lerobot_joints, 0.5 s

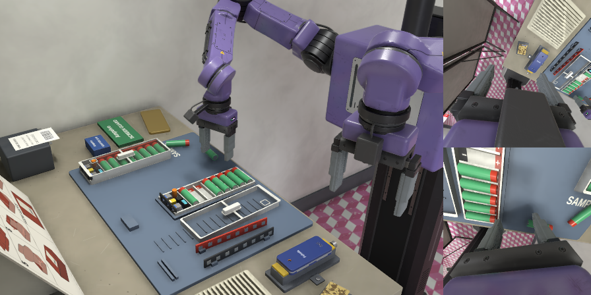R joints 139 60 36 122 81 84 6, 424 -264 860, 0 0 -100, 32 -95 0, 63. L joints 145 38 47 85 -13 -112 83, 522 256 1068, 0 0 -100, 27 -96 0, 94. Torso joints 647. Base. Camera 1071 599 1505, -52 -68 -51, -79 61 0
{"right_j1.pos": 139.4, "right_j2.pos": 59.5, "right_j3.pos": 36.1, "right_j4.pos": 122.4, "right_j5.pos": 81.1, "right_j6.pos": 84.2, "right_j7.pos": 5.7, "right_grip.pos": 67, "left_j1.pos": 144.8, "left_j2.pos": 38.4, "left_j3.pos": 46.8, "left_j4.pos": 85.2, "left_j5.pos": -13.4, "left_j6.pos": -112.1, "left_j7.pos": 83.5, "left_grip.pos": 100, "t1.pos": 646.9, "forward.pos": 0.0, "left.pos": 0.0, "turn_left.pos": 0.0}

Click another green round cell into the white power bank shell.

{"right_j1.pos": 154.1, "right_j2.pos": 73.0, "right_j3.pos": 19.0, "right_j4.pos": 109.7, "right_j5.pos": 74.1, "right_j6.pos": 92.8, "right_j7.pos": -59.5, "right_grip.pos": 76, "left_j1.pos": 144.8, "left_j2.pos": 38.5, "left_j3.pos": 46.8, "left_j4.pos": 85.2, "left_j5.pos": -13.5, "left_j6.pos": -112.0, "left_j7.pos": 83.5, "left_grip.pos": 100, "t1.pos": 647.0, "forward.pos": 0.0, "left.pos": 0.0, "turn_left.pos": 0.0}
